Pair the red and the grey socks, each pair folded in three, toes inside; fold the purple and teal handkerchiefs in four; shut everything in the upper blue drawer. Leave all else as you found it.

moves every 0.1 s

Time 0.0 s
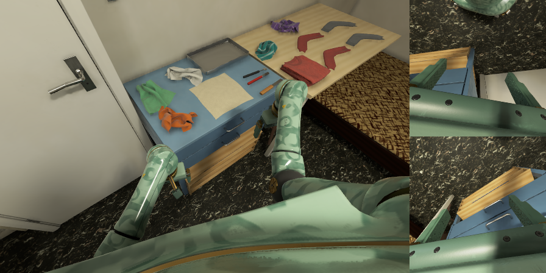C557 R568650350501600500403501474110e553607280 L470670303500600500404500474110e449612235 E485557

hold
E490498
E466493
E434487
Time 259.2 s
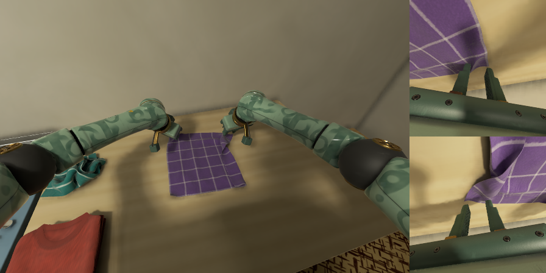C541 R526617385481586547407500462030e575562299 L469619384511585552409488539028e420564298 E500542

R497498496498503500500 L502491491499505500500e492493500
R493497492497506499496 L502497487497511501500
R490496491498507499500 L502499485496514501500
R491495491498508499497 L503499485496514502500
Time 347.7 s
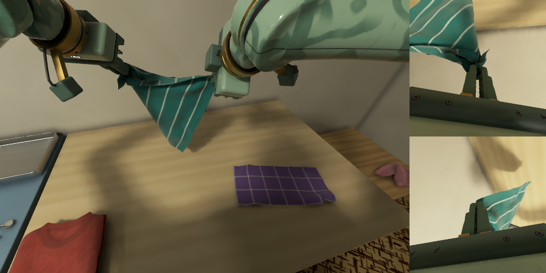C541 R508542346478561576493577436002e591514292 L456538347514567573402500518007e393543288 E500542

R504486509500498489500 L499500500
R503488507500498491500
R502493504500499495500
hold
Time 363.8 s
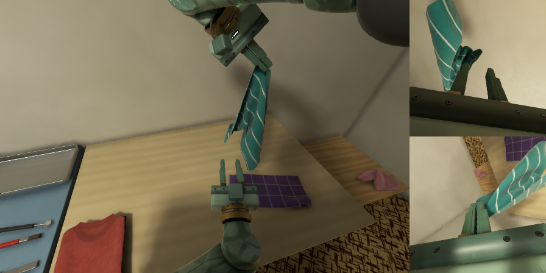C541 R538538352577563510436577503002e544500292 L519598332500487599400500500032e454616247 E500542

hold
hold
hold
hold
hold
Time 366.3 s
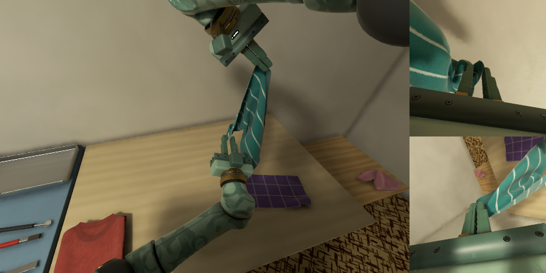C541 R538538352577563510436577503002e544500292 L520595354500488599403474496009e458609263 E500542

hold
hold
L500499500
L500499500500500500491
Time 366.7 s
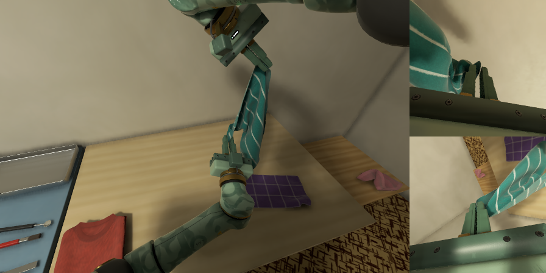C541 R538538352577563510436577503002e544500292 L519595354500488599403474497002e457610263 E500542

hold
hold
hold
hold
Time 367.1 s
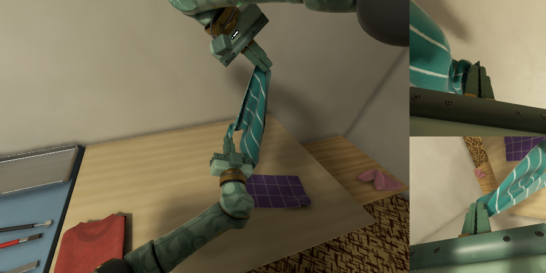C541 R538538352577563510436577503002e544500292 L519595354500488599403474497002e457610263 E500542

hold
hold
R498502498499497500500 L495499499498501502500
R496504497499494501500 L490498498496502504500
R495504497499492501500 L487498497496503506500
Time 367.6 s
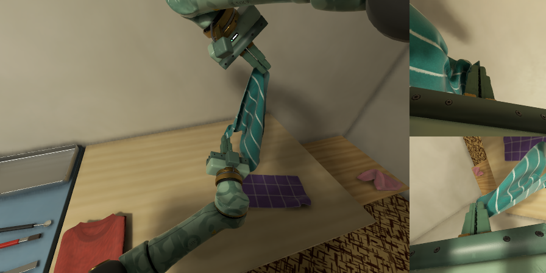C541 R537540351575564514435576498002e545499292 L517595353503492600405470500002e454610263 E500542

R496504497499491501500 L486499497496503507500
R496505498499490502500 L485499497495504507500
R496506498498490502500 L484498497495504507500
R496506498498490501500 L483498497495504507500
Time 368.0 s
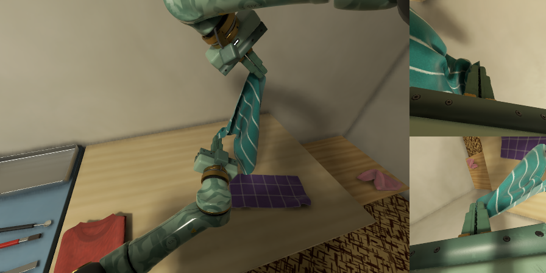C541 R535542351571566524435575487002e551498292 L510594352509500600409460508002e445612262 E500542

R495506497499489501500 L482497497494504508500
R495507497499488502500 L480496497494504509500e475497505
R495507497498488502500 L480495497494505509500
R495507498498488502500e518508506 L480495497493505509500
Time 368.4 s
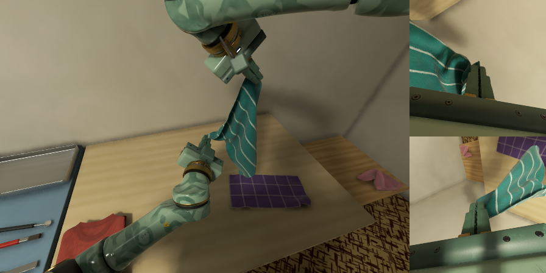C541 R533545350565568534436573475002e558498293 L502593351515509598415451518002e434611264 E500542

R494507498498487502500 L479493497493505509500
R495507497498486502500 L478492497493505509500
R494508497498486502500 L478492496493505510500
R494508497498486502500 L478491496493505510500
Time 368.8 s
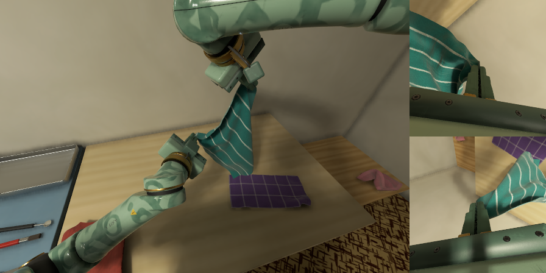C541 R530549349553571546442570459002e566502296 L492589349521524595426441531002e424608266 E500542

R494508497498486502500 L478490496493505510500
R494508497498486502500 L478490496492505510500
R494508497498485502500 L478489496492505510500e480484512
R494508497498485502500 L479488496492505511500
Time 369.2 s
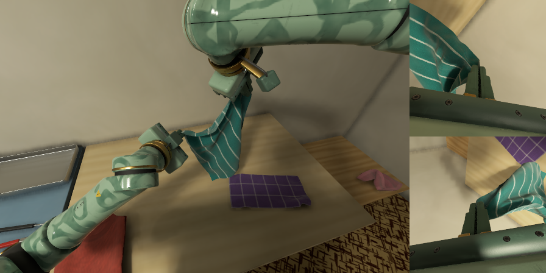C541 R528552348540574554451567444002e574508298 L482585348524537590439434544002e415603270 E500542

R494508497498486502500 L479488496492506511500
R494509497498486502500e516521505 L480488496492506510500
R493508497498486502500 L482487496492505510500
R494508497499486502500 L483487497492505510500
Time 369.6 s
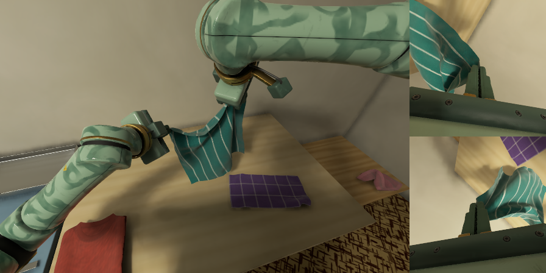C541 R525556347526577559462564433002e581516300 L474579346524551582454432556002e408595275 E500542

R494508497499486502500 L483488497493505510500
R494508497498486502500 L484488496493505510500
R494507498498486502500 L485488496493505510500
R495507498498487502500 L487488496493505509500
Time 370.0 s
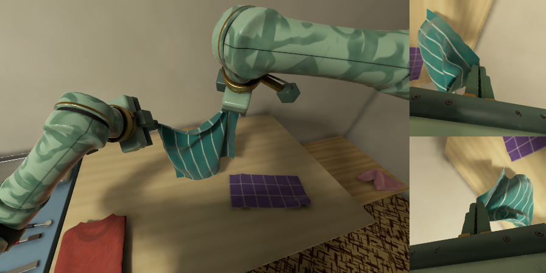C541 R522559346511579561476562425002e586525300 L467574344522563575469432566002e403586281 E500542

R495507497499488502500 L488489497493505509500
R495507497499488502500 L489490497493504509500
R494506498499488502500 L490491496494504508500
R495506498499489501500 L491491497494504507500
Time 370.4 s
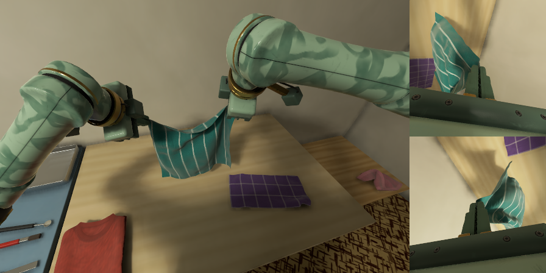C541 R520563345498580560488560421002e590532300 L462570343518572567482436574002e400576285 E500542

R496506497498490501500 L491492497494504507500
R496505498498490502500 L492493497495504507500
R496505498499490502500e504518499 L493493497495504507500
R496504498500491501500e504515499 L494494498495503506500
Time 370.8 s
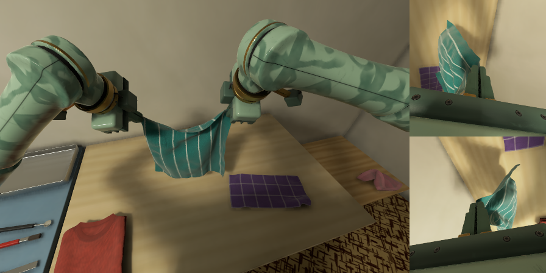C541 R518565344487581557499558418002e593539299 L459567342514579560493441580002e397568288 E500542

R497504498500493501500 L495495498496503505500
R498502498499496501500 L497496498498502503500
R499500499
hold
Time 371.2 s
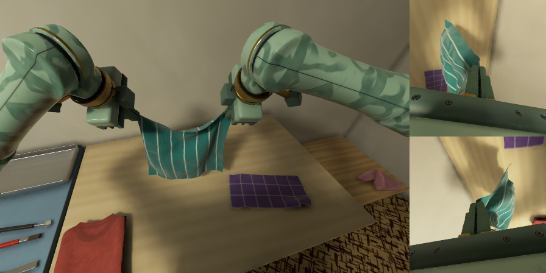C541 R517566344484581556503557418002e594542299 L458566341512581557497442582002e396564289 E500542

hold
hold
hold
R503502494498498500500 L501503491497499500500
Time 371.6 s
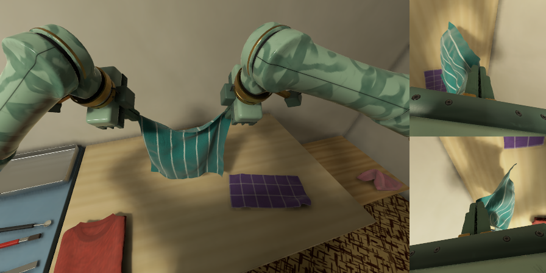C541 R517566343484581556503557418002e594542299 L458566341512581557497443582002e396564289 E500542

R505505488495497500500 L501505483494497500500
R506506486493497499500 L502505481494497500500
R506506487493497499500 L503506480493498500500e496491500
R506506488493497499500 L502507481493497500500
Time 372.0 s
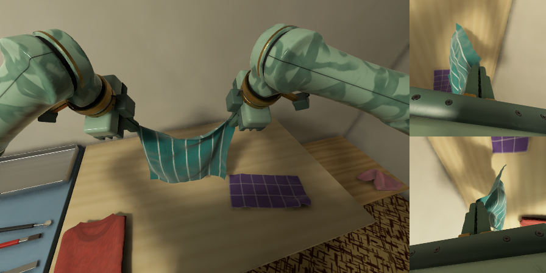C541 R520569338482587547508549413002e597542298 L459569333510586550493451587002e394559289 E500542

R506506487493497500500 L502506481493497499500
R506506487494497500500 L502505480493497499500
R506506487494497499500 L502506480493497499500
R505506487493497499500 L502506480493497499500
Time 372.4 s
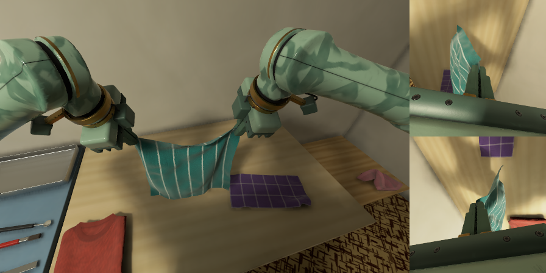C541 R522572333481591538512540409002e600542296 L459572324509591541488460591002e392555288 E500542

R505505488493497499500 L502506481493497499500
R506506488493497499500 L502506481493497499500
R506506487493497499500 L503506480493497499500
R505506487494497498500 L503506480493498499500e500497500
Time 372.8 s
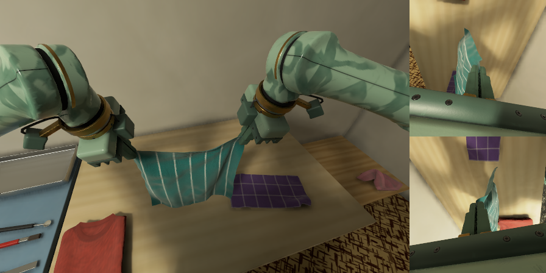C541 R525575327480594527517530406002e603542294 L461575316509594533483469594002e390551288 E500542

R505505488494498498500 L502505482494498499500e499499499
R503503493496499499500 L501503489496498499500e499499499
hold
L500500499499500500500
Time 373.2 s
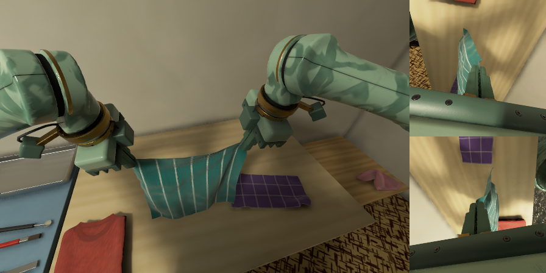C541 R526576325481596522519526405002e603542294 L461576312509596528481474595002e390551287 E500542

hold
hold
hold
R497507500498499500500 L496507499499500500500
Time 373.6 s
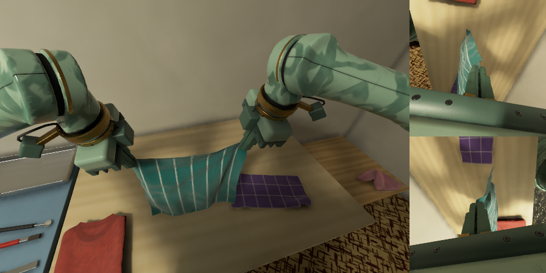C541 R526576325481596522519526405002e603542294 L461576312509596528481474595002e390551288 E500542

R494514501497499500500 L492514499497499500500
R492517502497499499500 L490517499497499499500
R492517503497499499500 L490516500497499499500
R493517508 L492516505
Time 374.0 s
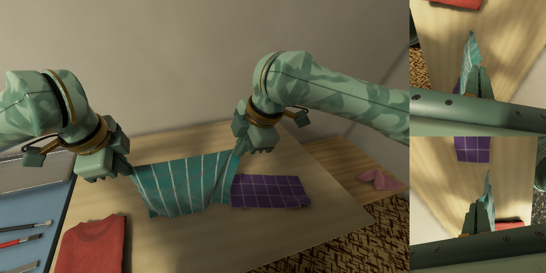C541 R522584326482597517520521404002e600546296 L457584312510597523480479596002e387557283 E500542

R494516513500499500500 L494516511499499500500
R495516516500499500500 L495517515500499500500e503519496
R495516517500499500500 L496517515e504520496
R495516517 L496516515501499500500e504517496
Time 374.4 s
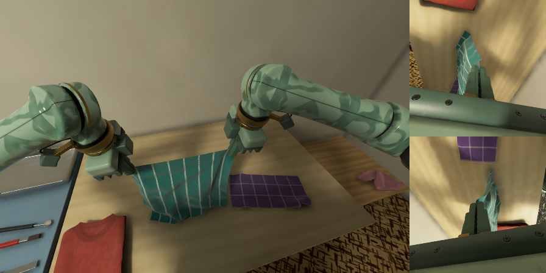C541 R520591334482597516522520405002e596552297 L455591319509597523479480596002e387564281 E500542

R495516517501499500500 L495516515e504516496
R495517520503499501500 L495517518502499501500
R494519523504500501500 L495519522504499501500
R494520525505500501500e488521500 L495519524505499501500
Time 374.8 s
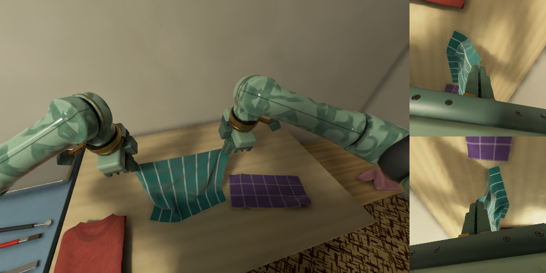C541 R517599343481596519523524405002e591558298 L452599328508596526478476595002e389572279 E500542

R494519525505499502500 L495519524505499501500
R494519525505499502500 L495519524505499501500
R494519525506500501500 L495519524506500501500
R494519525506500501500 L494518524506500501500
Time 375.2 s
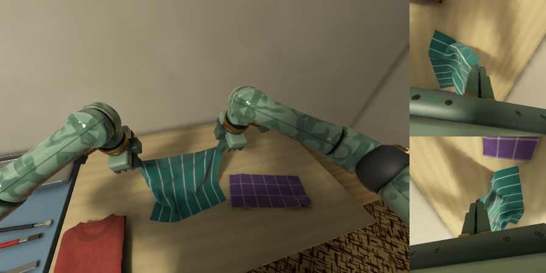C541 R515608354479594526523530408002e585566298 L450608338506594533478469593002e393580278 E500542

R494518525505500502500 L495518524505499501500
R495515524505500502500 L495515523505499501500
R496512524506500501500 L496512523506500501500e510512498
R495510523506500501500 L496510523506500501500
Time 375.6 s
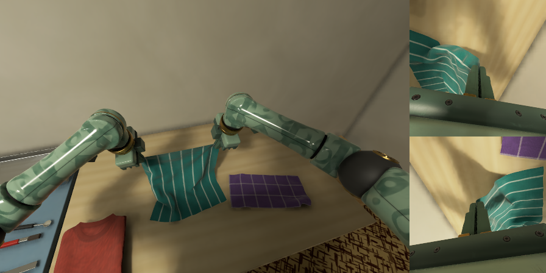C541 R513615365478592532523537410002e579570299 L447615349505592539478463590002e397585277 E500542

R495510522505500502500 L496511523505500501500
R495511523505500502500 L496510523505500501500
R495511524506500501500 L496510523506500501500
R495510523506500501500 L495510524506500501500
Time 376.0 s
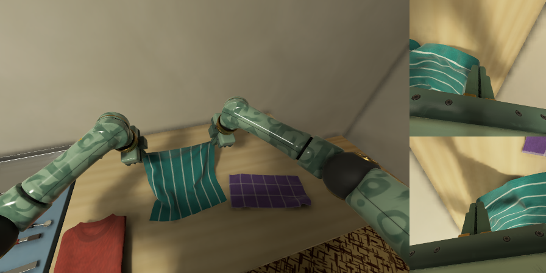C541 R511621375476589538523543413002e572572299 L445621359503589545478456587002e401588278 E500542

R495509523506500501500 L496510523506500501500
R495510524505500502500 L496509523506500501500
R496509522505501502500 L496509522505500501500
R497504514 L498505514
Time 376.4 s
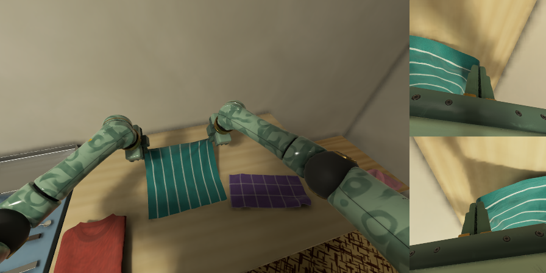C541 R509625384474586543521549415002e563571300 L443625368501586550479451585002e405589279 E500542

R499500505
hold
R501498499501500500500
R500499500
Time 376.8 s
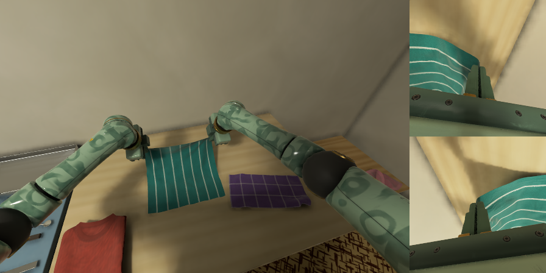C541 R509625385474586544521550416002e562571300 L443625369501586551479450584002e405589280 E500542

L500499500
hold
hold
hold
R502499491502500500500 L502499491502500500500
